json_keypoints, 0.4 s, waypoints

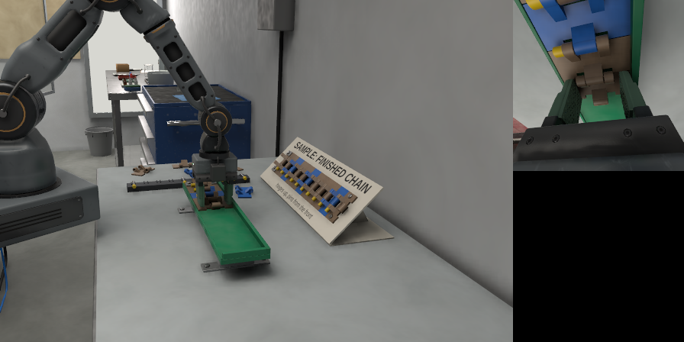R 400 -230 69, 0 1 -100, 87 -50 -1, 52. Base. Camera -300 -1019 459, 70 65 -29, 69 -72 2
{"arm": {"points": [400.6, -230.7, 189.4, 368.5, -211.9, 69.7, 431.4, -247.9, 69.1]}, "base": [0.0, 0.0, 0.000]}

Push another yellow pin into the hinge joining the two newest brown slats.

{"arm": {"points": [400.4, -228.9, 208.3, 367.9, -210.9, 88.6, 431.7, -245.2, 88.0]}, "base": [-0.1, 0.0, 0.000]}
